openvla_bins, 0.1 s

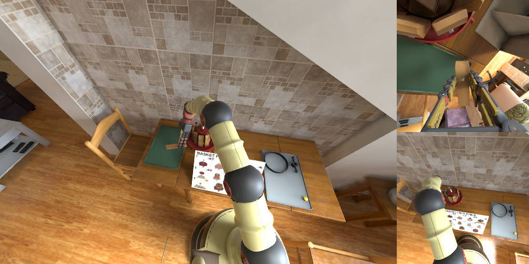R -128 82 988, -28 85 44, 40 52 -76, 35. Base. Camera 1748, 0 -61 -79

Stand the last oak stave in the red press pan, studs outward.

141 121 117 111 149 150 49 128 128 128
